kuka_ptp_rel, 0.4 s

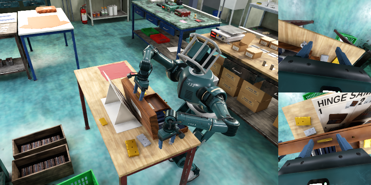R joints 130 4 -106 67 -59 90 58, 501 11 278, 21 0 -98, 0 -100 0, 76. L joints 116 59 -107 97 104 -94 -47, 463 325 132, 0 -1 -100, 99 12 0, 77. Torso joints 285. Base. Camera 965 970 1066, -36 -73 -58, -90 43 2

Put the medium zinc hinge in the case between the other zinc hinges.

R: GRIP(45.5)
